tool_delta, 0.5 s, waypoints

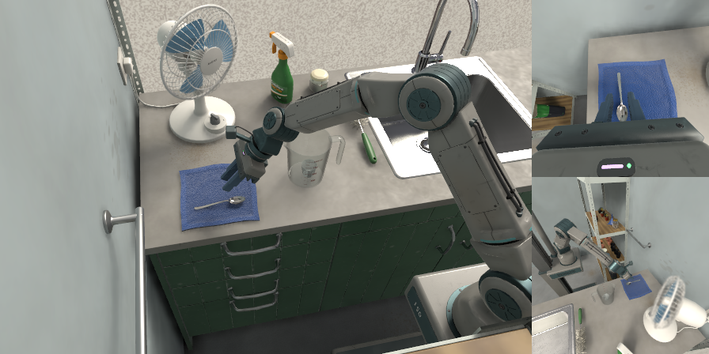R -96 852 687, -60 79 -11, -18 0 98, 26. Camera 948, 0 77 64, 100 0 0

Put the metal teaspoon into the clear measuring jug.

R469499569501505499500
